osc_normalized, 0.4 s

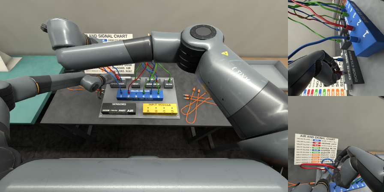R 560 233 372, 19 30 -94, 86 -51 1, 0, tips 18 35 108, 24 52 109, 6 45 63, -14 43 56. L 663 223 97, 64 18 -74, -43 89 -15, 5, tips 17 -36 123, 24 -57 125, 6 -58 124, -13 -52 121. Base. Head 0 57. Camera 119 0 718, 54 0 -84, 0 -100 0

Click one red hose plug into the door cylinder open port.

[0.000, 0.000, 0.000, 0.000, 0.000, 0.000, 1.00, 0.000, 0.000, 0.000, 0.000, 0.000, 0.000, 0.000, 0.000, 0.000, 0.000, 0.000, 0.000, 0.041, -0.009, -0.006, 0.000, 0.000, 0.000, 1.00, 0.000, 0.000, 0.000, 0.000, 0.000, 0.000, 0.000, 0.000, 0.000, 0.000, 0.000, 0.000, 0.000, 0.000, 0.000, 0.000, 0.000]
